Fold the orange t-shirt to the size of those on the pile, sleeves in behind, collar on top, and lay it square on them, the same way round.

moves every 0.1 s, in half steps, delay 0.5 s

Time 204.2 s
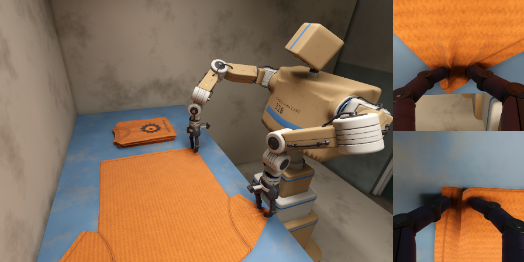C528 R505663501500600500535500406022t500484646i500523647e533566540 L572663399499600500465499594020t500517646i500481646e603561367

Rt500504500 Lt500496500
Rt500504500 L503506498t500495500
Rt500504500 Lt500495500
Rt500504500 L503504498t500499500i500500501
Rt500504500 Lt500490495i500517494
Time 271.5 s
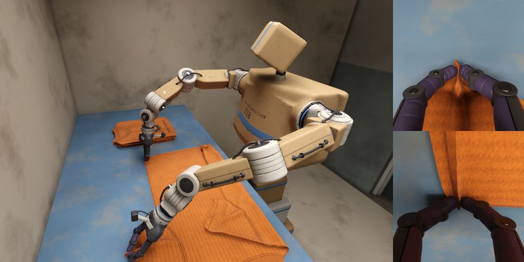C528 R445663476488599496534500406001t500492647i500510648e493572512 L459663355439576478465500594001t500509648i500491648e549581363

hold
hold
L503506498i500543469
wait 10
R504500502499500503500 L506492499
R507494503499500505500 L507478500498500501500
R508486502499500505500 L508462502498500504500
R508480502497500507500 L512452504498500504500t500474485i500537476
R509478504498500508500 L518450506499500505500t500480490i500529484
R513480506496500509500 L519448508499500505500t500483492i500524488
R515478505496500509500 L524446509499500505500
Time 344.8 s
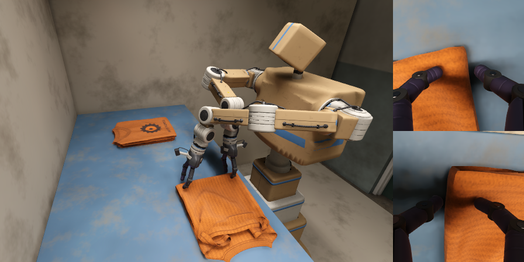C528 R545658445506598484534483408038t500473646i500527647e525568503 L495658428467593483479510597039t500528646i500472647e560575412

R501512502 L503512501
R501512502 L503512501
R501512502 L503512501
R503500501 L503498501
R502498499t500499501
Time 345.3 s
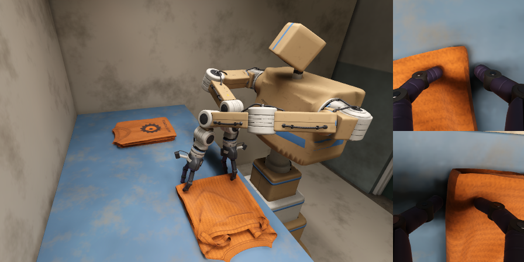C528 R546661445506598484535482408038t500473646i500527647e525570502 L495661427467593483479510597039t500528646i500473647e560576412

Li500501500
hold
Ri500500499
hold
hold
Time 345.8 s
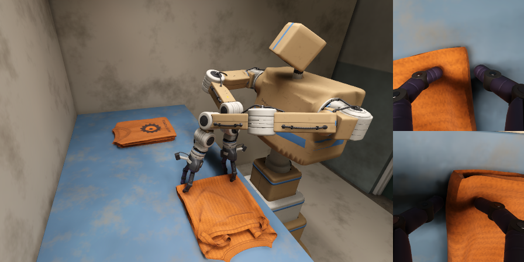C528 R546662445506598484535483408038t500473646i500527647e525571502 L495662428467593483479510597038t500528646i500472647e560577412

R503502501 L502502499
R503504501 L502504499
Ri500500501
R503504501 L503504501
R503506501
hold
R503504501 L503506501
Rt500499500i500499500
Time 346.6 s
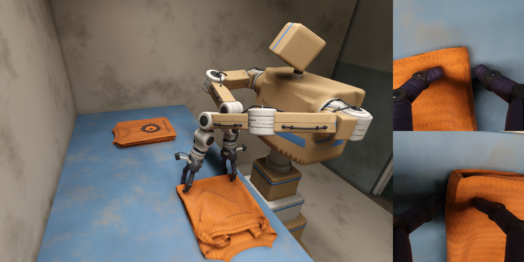C528 R545662445506599484535483408038t500473646i500527647e525571502 L495662427467593483479511597037t500528646i500473646e560577412

hold
Lt500500501
hold
Li500500501
Rt500503501i500495500 Lt500496500i500504500
Rt500504501 L502504499t500495500
Ri500495500 Lt500495500i500505500
Rt500505500i500495500 Lt500495500
Rt500506500i500494500 Lt500495500i500505500
Rt500506500 L502504503500500500500t500495500
R501504502t500505500i500494500 Lt500495500i500500501
Rt500506500i500498499 Lt500495500
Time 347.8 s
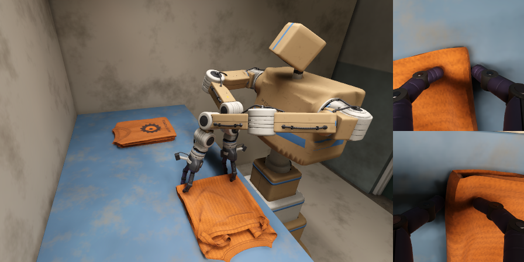C528 R546662445506598484535483408033t500475646i500525647e525571502 L495662427467593483479510597033t500523646i500474646e560577412

Rt500506500 Lt500494500
R502506503t500506500 Lt500494500i500501500
Rt500506500i500499500 Lt500494500
R501504502t500506500i500499500 Lt500494500
Rt500507499i500499500 Lt500494500
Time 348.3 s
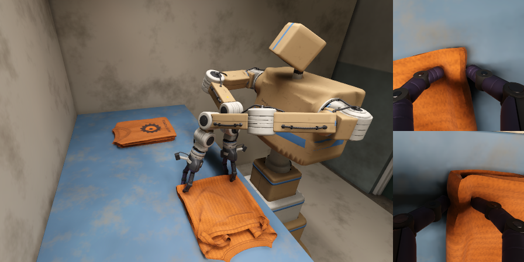C528 R546662445506598483534482408024t500484646i500524648e525571502 L495662427467593482479511597026t500516646i500474647e560577413

Rt500507499 Lt500494500i500501500
Rt500507499i500499500 Lt500494500
R503504501t500506499 L502504499t500494497i500508498
Rt500509495i500485496 Lt500484491i500525492
Rt500519489i500468488 Lt500476484i500539483
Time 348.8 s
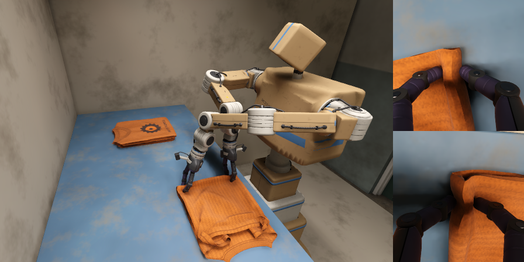C528 R545663445506598483534482408019t500490647i500526647e525571502 L495662427467593482479511597019t500508647i500473647e560577413

R503506501t500525482i500456478 L503504501t500476483i500541480
Rt500522485 Lt500477484
hold
Ri500461480
hold
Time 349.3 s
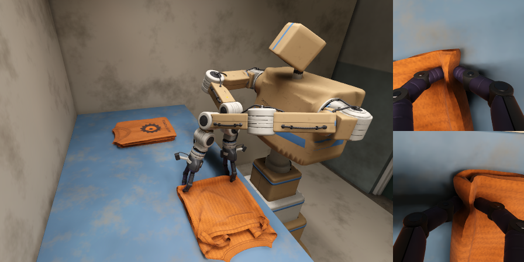C528 R546663445506598483534482408006t500501644i500523646e525571502 L495663427467593482479511597004t500500644i500479645e560577413

L501506502
hold
L504504502
hold
hold
L501504502
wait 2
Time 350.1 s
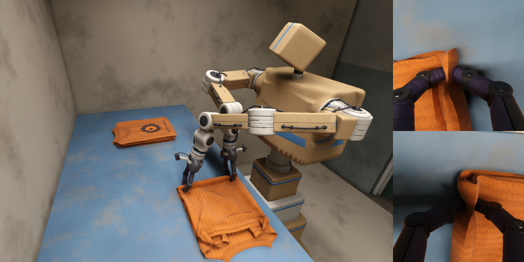C528 R546663444506598483534482408004t500502643i500522645e525571502 L495663427467593482479511597003t500499644i500479645e560578413

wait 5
R502502503
R502494503e500506500 L501494502e500494500
R501482502e499504503 L501482502e503482501
R501470502e501492502 L501468502e503468501
R501456502e501480502 L503454501e503458501
R501446502e500474504 L503444501e503450501
R503446501e502468503 L502446499e503450501
R503450501e503466501 L502448499e502452503
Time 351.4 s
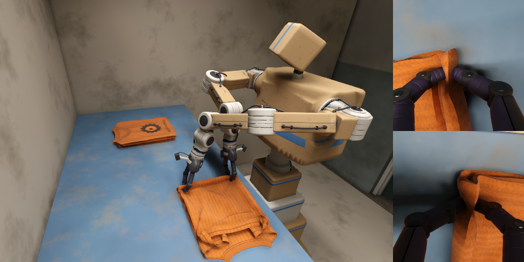C528 R546662445506598483534482408003t500502643i500522645e524572503 L495662427467593482479511597003t500500644i500480645e560576413

R503450501e503464501 L503450501e502454503
R503452501e503464501 L503452501e502454503
R501454502e503464501 L503454501e502454503
R501452502e503464501 L503452501e502454503
R503452501e503462501 L503452501e502454503
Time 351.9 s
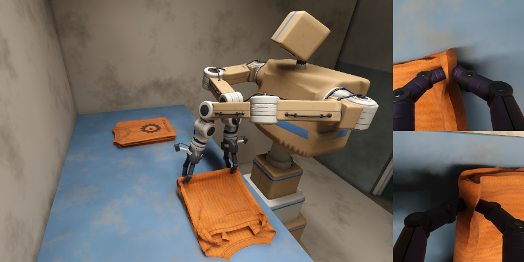C528 R545650445506598484535482408003t500502643i500522645e525565504 L495649427467593483479511597003t500500644i500480645e560563413

R503452501e503462501 L503452501e502454503
R503452501e503462501 L503452501e500454504
R501450502e503462501 L501450502e502452503
R503452501e503464501 L503452501e502454503
R503452501e503464501 L503450501e501454502
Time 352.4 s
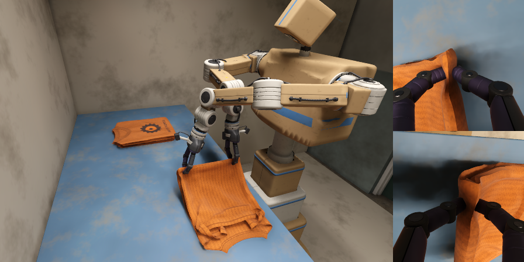C528 R545637445506598484535483408003t500502643i500522645e525555504 L495637427467593483479511597003t500499644i500480645e561551413

R503456501e504468500 L503456501e502458503
R502464499e504472500 L503466501e501464506
R503478501e504486500 L503478501e499476503
Re501498502 L503490501
hold
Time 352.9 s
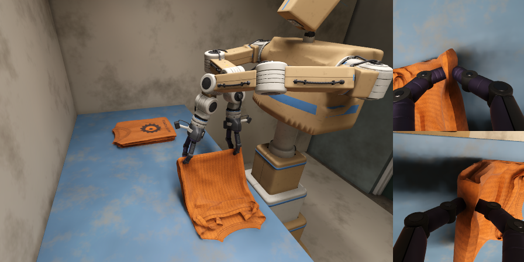C528 R546625445506598484535483408003t500502643i500522645e525545505 L495625427467593483479511597003t500499644i500480645e561539414

hold
hold
hold
hold
hold
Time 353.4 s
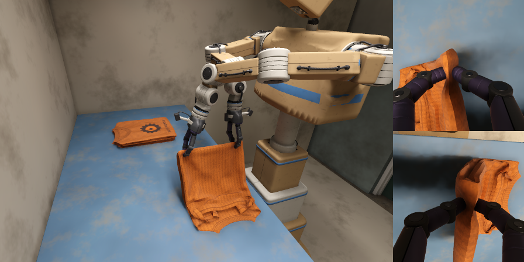C528 R546619445506598484534482408003t500502643i500522645e526542505 L495619427467593483479511597003t500499644i500480645e561534414

R503492501 L501492502
R503484501 L501484502498498501500
R503480501e497480499 L503480501
R503482501e497476499 L503480498
R502480499e497470499 L502478496
R503478498499500498500e497474499 L503478498
R503476498e498474497 L504478500
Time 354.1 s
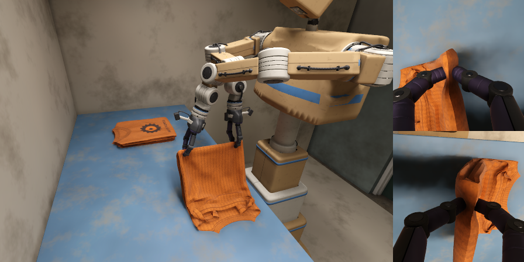C528 R546617445506598484535482408003t500502643i500522645e526541505 L495617427467593482479511597003t500499644i500480645e561533414

R502476499e498470497 L502474499
R504476500e500470500 L503474498
R503474498e499472498 L503474498
R502474499e500472500 L503476498
R502474499e500476500 L503474498
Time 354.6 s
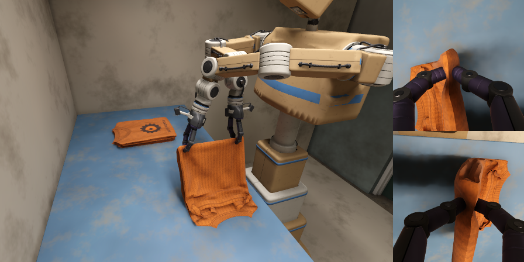C528 R546612444507598483534482408003t500502643i500522645e525535504 L495612427467592482478511597003t500499644i500480645e561529413

R502472499e501472502 L502470499
R503474498e505468497 L503472498
R504474500e505472497 L504474500
R503470498e503470501 L503470498
R503474501500498500500e502472503 L503474498
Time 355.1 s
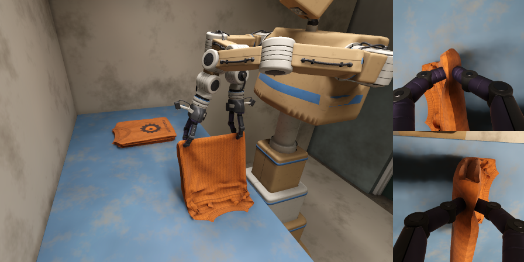C528 R546607444507598483534482408003t500502643i500522645e525529504 L496607426467593482478511597003t500499644i500480645e561526412

R500472500e504470502 L502472496500498500500
R499470503500496500500e503470505 L501470495500496500500
R497472507500494500500e502468508 L501472495502492499500
R495472510501490502500e503464510 L500472493502490499500e504480511
R491472512503488501500e506460510 L499470491502488499500e504476514
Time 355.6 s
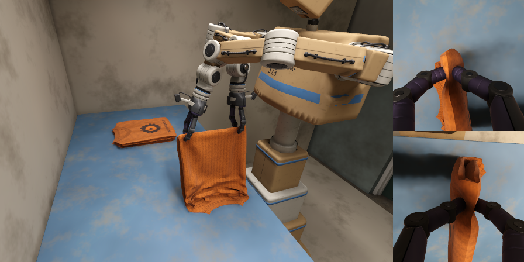C528 R546599443507598483535482408003t500502643i500522645e526520504 L496599426467593482478511597003t500500644i500480645e562521411

R489472513503486501500e506464510 L501470490502486499500e504478514
R487470513503484501500 L500470488504484500500e504482514
R484470517504482502500 L499470487504482500500e506484513
R483470518507480503500 L501472486507480500500e503486510
R481472519507476503500e512466504 L502470485507478500500e504486507
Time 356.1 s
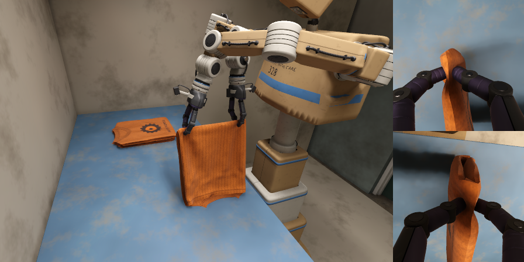C528 R545593445507598484540483410003t500502643i500522645e527513506 L496593424468593481473510596003t500499644i500480645e562517412

R479474520508476505500e518460503 L503472482508476502500e503486501
R475472520509474506500e520460502 L503472482509474504500e503486498
R475472520510472508500 L505474481511472503500e505486492
R472474519510472508500 L505474481512472504500e505484485
R470474520511472510500 L508474481513470506500e506480475
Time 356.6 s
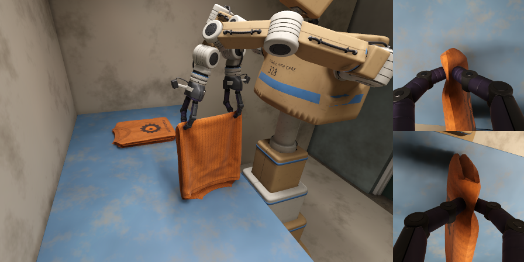C528 R540585449508599490556487418003t500502643i500521645e529503508 L495585420472594481456505590003t500499644i500480645e564511414

R467474520512470512500 L509474483514470508500e508476467
R466474521511468514500 L510474482512470509500e514474461
R464474517511468514500 L513476483513468511500e515476456
R464476517511468514500 L514476485514468512500e516478453
R464478514510468517500 L515476486513468513500
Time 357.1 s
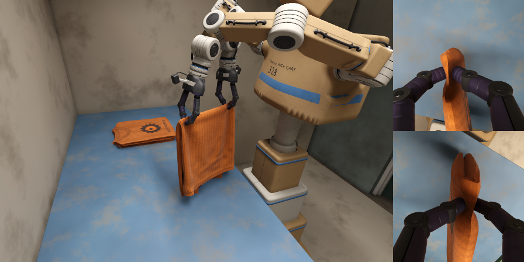C528 R532578454502600499574497433003t500502643i500521645e534495508 L495578416473595484436495577003t500499644i500480645e565507411

R463478516510466520500 L516476488512468516500
R463478513508468521500 L517480490512470516500e521480454
R463478513508468521500 L518480491513470518500e523480456
R464480510506468522500 L519480493511470519500e521484462
R466482509506470522500 L519480496510472520500e521484469
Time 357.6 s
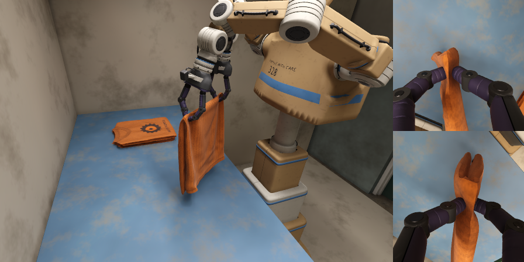C528 R522572459489599507589513457003t500502643i500521645e540488506 L498572411468594487419480555003t500499644i500480645e569500399

R466482506503470521500 L517482497509472518500e520480479
R466482506503472521500e498490515 L518482499507472519500e517482485
R468484505502474522500e495490519 L517486501505474520500e513488490
R470486504501474521500e498490520 L518486503505476520500
R473486505501474521500 L516486504504478519500e509486504
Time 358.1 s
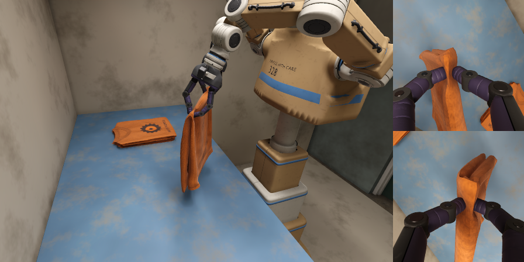C528 R512567461469595507594532484003t500502643i500521645e545483507 L501567409456589486412462529002t500499644i500480645e574496389

R474486504500476519500 L516486504501478518500e509478515
R476486503497478518500 L515488505500480516500e506478522
R478488502497480518500 L514488508500482516500e504478526
R479492501498482515500 L513490506499482514500e504480530
R482492501497484514500 L513490506499484514500e502482531
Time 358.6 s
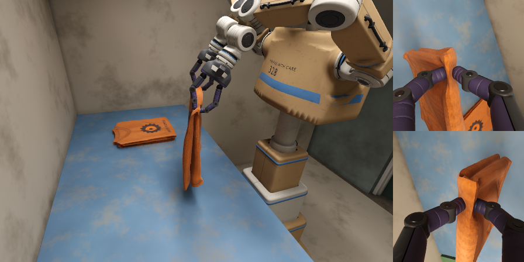C528 R502563462452588499587548507003t500502643i500521645e545480512 L505563409445581480416446508002t500499644i500480645e578492386

R485492502497484514500 L510492505498486513500e501486529
R486490499497486514500 L509492506498488513500e500488531
R488492500497488511500 L509494506499490510500e500488531
R491492501498490508500 L509494504498490508500e501488529
R493494500498492508500 L508494505498492508500e503490528
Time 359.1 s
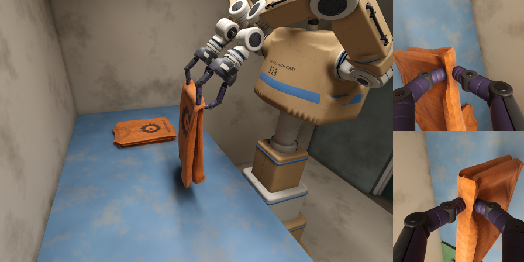C528 R496561462441580488577560520002t500502643i500521645e543479517 L508560410438573471425434495002t500499644i500481645e580486393

R495496499497492507500 L508496505499494505500e504490526
R496496500499494505500 L507496503499494505500e505490523
R496496500498494504500
R498496501499496503500 L504498502499496503500
R500496500499498503500 L504496502
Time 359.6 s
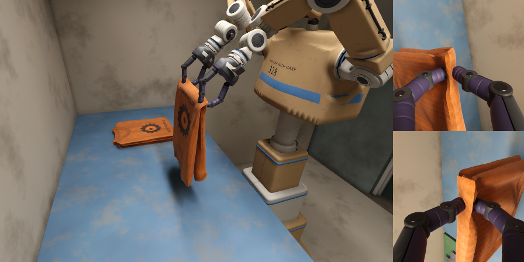C528 R492559461435574480569567526002t500502643i500521645e542478520 L509559411435567464432428489002t500499644i500481645e580483401

L504498502499498503500
L504498500
hold
L503498501
hold
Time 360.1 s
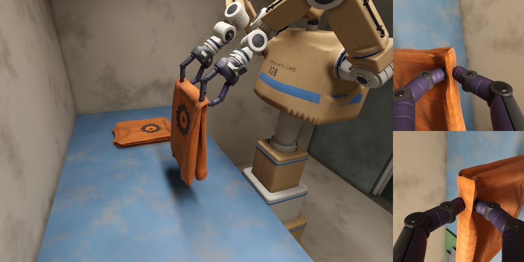C528 R491558461434572477566570528002t500501643i500521645e541478522 L510558411435565461434426487002t500499644i500481645e581482404

hold
hold
hold
hold
hold
hold
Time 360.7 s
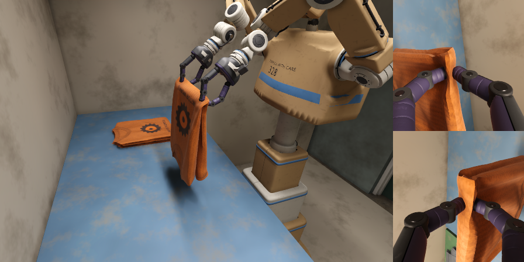C528 R491558461434571477566570528002t500501643i500521645e541478522 L510558411434564461435425487002t500499644i500481645e581482405

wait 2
B501496500
B502488500
B503479500
B505470500
B506462500
B507455500
B508448501
B510441501
B511436500
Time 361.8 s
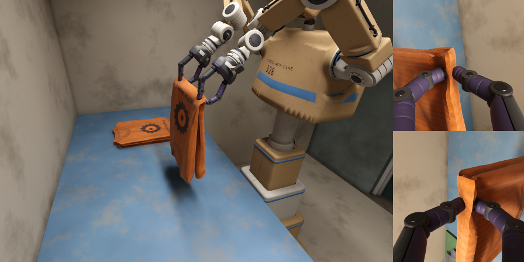C528 R487558467434571477566570528002t500501643i500521645e538478529 L506558418434564461435425487002t500499644i500481645e577482412

B511432500
B511429500
B511428500
B512427500
B512427501
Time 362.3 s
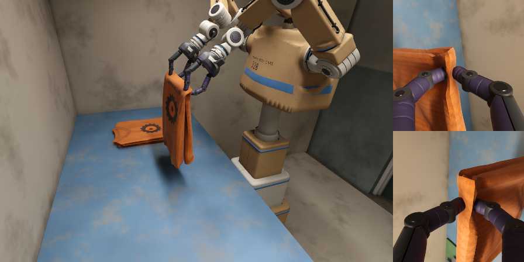C528 R474558492434571477566570528002t500501643i500521645e524478553 L493558442434564461435425487002t500499644i500481645e563482436

B512429501
B511429500
B511433500
B510438500
B509444501
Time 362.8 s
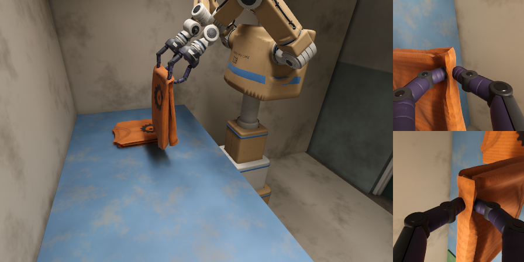C528 R457558522434571476566570528002t500501643i500521645e509478579 L476558472434564461435425487002t500499644i500481645e549482462

B508451500
B507458500
B505467500
B504475500
B503484500
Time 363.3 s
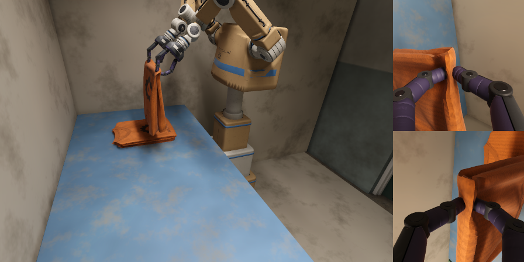C528 R439558554434571476566570528002t500501643i500521645e489478615 L458558504434564460435425487002t500499644i500481645e529482498

B501492500
hold
hold
hold
hold
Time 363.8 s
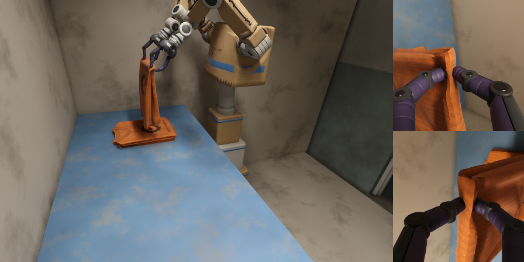C528 R431558568434571476566570528002t500501643i500521645e481478629 L450558518434564460435425487002t500499644i500481645e521482512

hold
hold
hold
hold
hold
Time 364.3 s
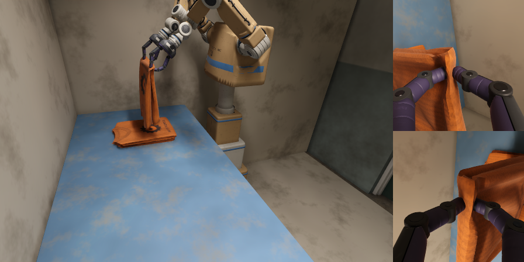C528 R431558568434571476566570528002t500501643i500521645e481478629 L450558518434564460435425487002t500499644i500481645e521482512

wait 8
R485498498499500503500 L484498496499500503500
R467498492 L466498490499502503500
R453498488499500505500 L452498487498502504500
R450498486499500505500e475526497 L449498484499500505500
R447498485497500507500e468532498 L447498485498500508500
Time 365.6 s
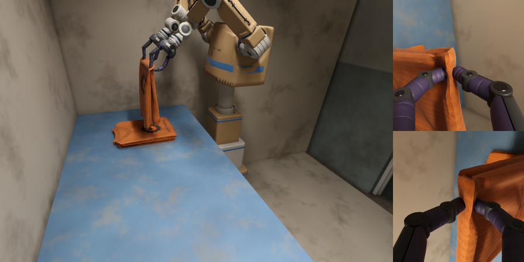C528 R431558568434571476566570528002t500501643i500521645e481478629 L450558518434564460435425487002t500499644i500481645e521482512

R442498486498500508500e470534497 L442498486498500508500
R439498483496500509500e469538495 L441498484498500508500
R439498483496500509500e471538494 L441498484498502508500
R441500484496498509500e474536492 L441500484496502509500e475540494
R444500485496498509500e476540491 L443502483496500509500e472548491
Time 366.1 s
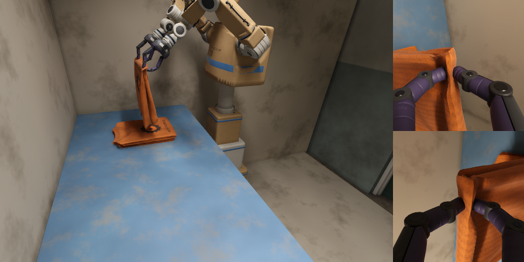C528 R421558565432569476564572527002t500501643i500521645e476483628 L440558515433562460437424488002t500499644i500481645e517486512

R446502484496500509500e479540489 L445504482496500509500e474550492
R447502485496500509500 L446502484497500511500e478542499
R451504485497500511500 L451504485497500511500e479542501
R456504485497500511500e486536485 L455504487497500511500e484544500
R461508486496500509500e484542489 L461508489496500509500e484546500
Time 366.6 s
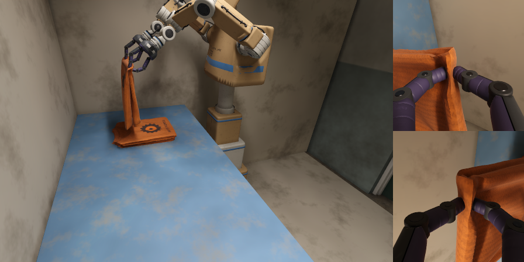C528 R405558561428564474559577526002t500501643i500520645e469492627 L424558511429557459442419490002t500500644i500481645e511495512

R463508489496500509500 L462508488496500509500e485544502
R466510490496498509500 L468510489496500509500e488540503
R470510490497498511500 L473512490497502511500e488534500
R479512492496500509500e490534495 L477514493497502511500e490534499
R482514494496500509500e487536498 L481514492496500509500e491534501
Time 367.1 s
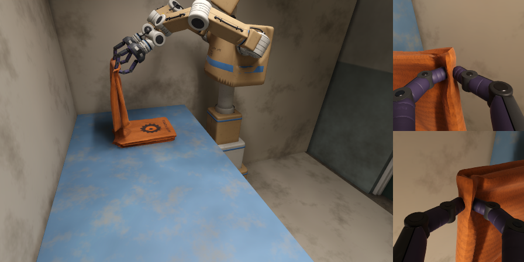C528 R391559557423558473553582523002t500501643i500520645e466501623 L410559507425550457448415492002t500500644i500481644e506506512

R486516497496500509500t500522485 L486516497496500509500e492532502
R489516497496500509500 L489516497498500508500e495530499
R493516497498500508500 L493516497498500508500e497528495
R496516498498500508500 L498516497498500508500e499522494
R500516500497500507500 L500518500497500507500e499522498
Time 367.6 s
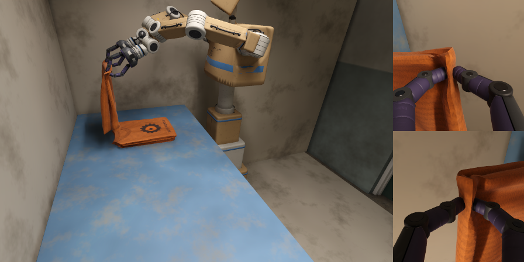C528 R383562554419551471547586521002t500501643i500520645e463509621 L401563504421543456455411495002t500500644i500481644e504515513

R501516502497500507500 L500516500497500507500
R501514502497500507500e491522505 L503514501499500505500
R503514501e491522505 L505512501499502505500
Re495514508
L503502501
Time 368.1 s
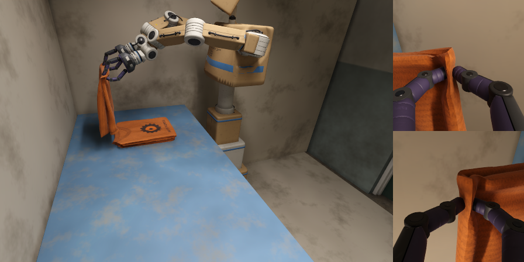C528 R380567553416545470541589519002t500501644i500520645e462514621 L399567503418537455461408497002t500500644i500481644e503521512

hold
hold
hold
hold
hold
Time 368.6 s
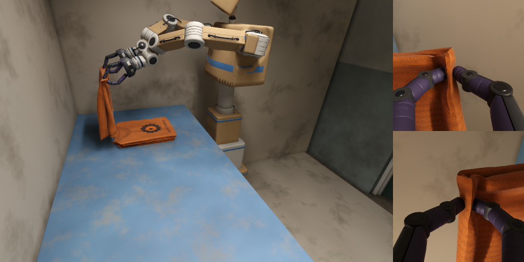C528 R379570553414542469538591517002t500501644i500520645e461517622 L399570504417533455464407498002t500500644i500481644e502523511

hold
R504496502
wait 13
R507502503 L508500502500498500500
R512504504502500499500 L514502503501498497500
R516506507502500496500 L518504506501498495500
R518506506502500496500 L519506505501500495500
R520508506503500493500 L521508508503500493500
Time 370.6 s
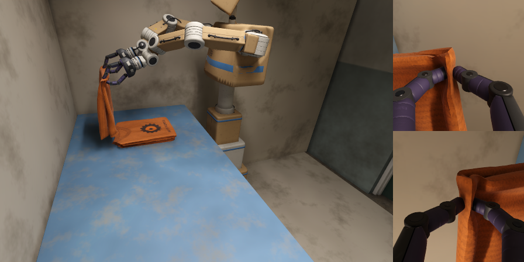C528 R379569553414542469538591517002t500501644i500520645e461517622 L398570504417533455464407498002t500500644i500481644e502523511

R524510509503500493500 L523510507503500493500
R527512510503500493500 L526512508503500493500
R527516510503500493500 L528514511503500493500
R528518511502500492500 L530516510502500492500
R531518512502500492500 L532518511502500492500
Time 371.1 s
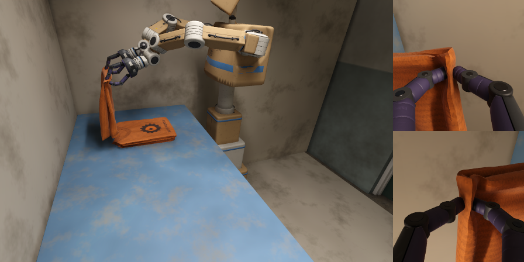C528 R382571555416544470540590519002t500501644i500520645e461516623 L401571505418536455461408497002t500500644i500481644e503522511

R533522513504500491500 L535522512504498491500
R536524513504500491500 L536524513505498492500
R539528514504500491500 L536526513504500491500
R539528514505500492500 L539528514502500492500
R542530515505500492500 L542530515502500492500
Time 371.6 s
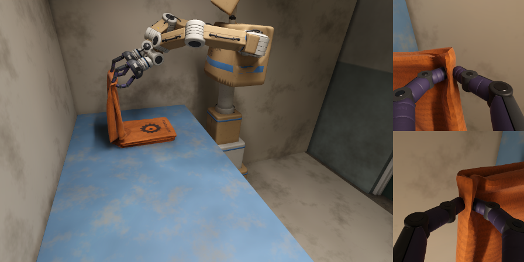C528 R389575557419551471547586521002t500501644i500520645e460515625 L408576507421543456454411495002t500500644i500481644e503521508

R542532515504500491500 L542532515504500491500
R543534516504500491500 L542534515504500491500
R543536516504500491500e499504503 L544536515504500491500
R542534515503500493500 L543534516502498492500
R542534515503500493500 L543536516502498492500
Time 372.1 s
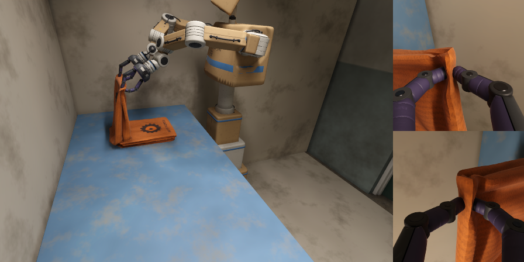C528 R398583560423558473553582523002t500501644i500520645e459516628 L417583510425550457448415493002t500500644i500481645e503521506

R540534516502500492500 L540536516503500493500
R540534516504500491500 L539534514503500493500e498512504
R536532513503500493500i500462480 L536532513503500493500e496504509
R535530512504500495500 L536528513503500493500e497496514
R532528511504500495500 L532526511503500493500e497498511
